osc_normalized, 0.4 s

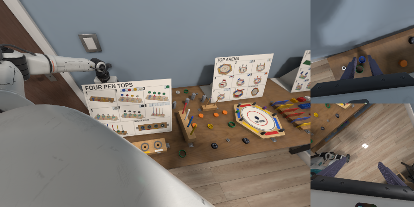R 329 -501 357, 0 0 -100, 0 -100 0, 128. L 420 605 33, 13 8 -99, 54 -84 0, 44. Base. Head 34 49. Camera 135 44 568, 54 37 -75, 57 -82 0

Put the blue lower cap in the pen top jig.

[0.000, 0.000, 0.000, 0.000, 0.000, 0.000, -1.00, -0.005, 0.006, -0.005, 0.000, 0.000, 0.000, 0.32, 0.000, 0.000, 0.000, 0.000, 0.000]
